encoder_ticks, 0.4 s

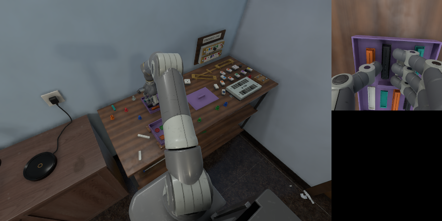R joints 25 58 9 70 -28 64 -28, 691 -226 45, -4 0 -100, 100 -5 -4, 17, tips 0 -21 176, 30 19 178, 0 19 178, -30 20 178. Torso joints 818. Base. Camera 5 114 843, 54 -36 -76, -55 -83 0
2328,2712,2150,2850,1735,2771,1730,17,0,-21,176,30,19,178,0,19,178,-30,20,178,818,0,0,2048

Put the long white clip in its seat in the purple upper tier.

2341,2655,2181,2910,1704,2771,1603,21,0,-23,176,30,21,178,0,21,178,-30,20,178,818,0,0,2048
